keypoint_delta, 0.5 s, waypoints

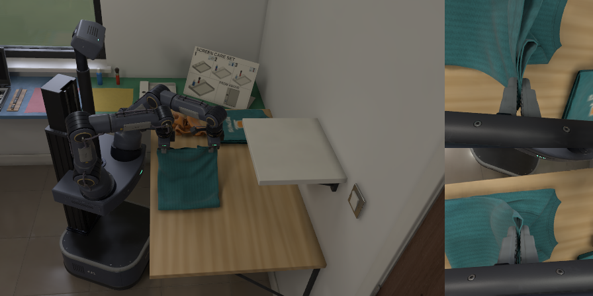R -151 1170 1346, -3 97 24, -11 -24 96, 4. L 53 1169 1370, -3 97 24, -13 -24 96, 5. Base. Camera 2172, 6 64 76, 100 -9 0

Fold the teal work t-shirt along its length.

R499506518500501492501505484 L498506519503504482502500491 B500500500
